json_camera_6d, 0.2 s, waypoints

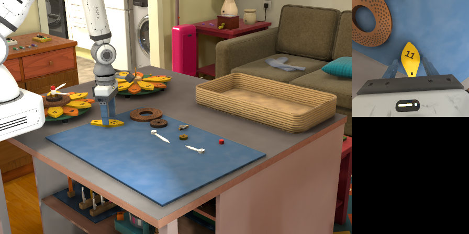R -227 1 1650, 3 93 36, -17 36 -92, 66. Base. Camera 625, -2 -93 -36
{"arm": {"position": [-0.227, 0.001, 1.650], "rotation": [0.984, 0.035, -0.173, -0.174, 0.359, -0.917], "gripper": 0.066}, "base": [0.000, 0.000, 0.000]}

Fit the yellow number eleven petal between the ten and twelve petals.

{"arm": {"position": [-0.226, 0.013, 1.654], "rotation": [0.984, 0.035, -0.174, -0.175, 0.359, -0.917], "gripper": 0.066}, "base": [0.000, 0.000, 0.000]}
